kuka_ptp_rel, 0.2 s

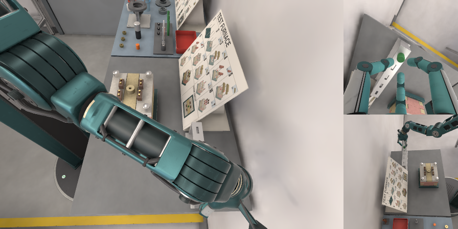R joints -5 36 53 24 -57 141, 624 83 144, -1 1 -100, -81 -59 0, 34, tips 0 -26 152, 22 13 152, -22 13 152. Torso joints 814. Base. Camera 562 -36 605, -26 47 -85, 83 56 5

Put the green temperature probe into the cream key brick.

PTP_REL {A1 0.12, A2 0.81, A3 -1.84, A4 -0.09, A5 1.08, A6 -0.19}
GRIP(34.6)
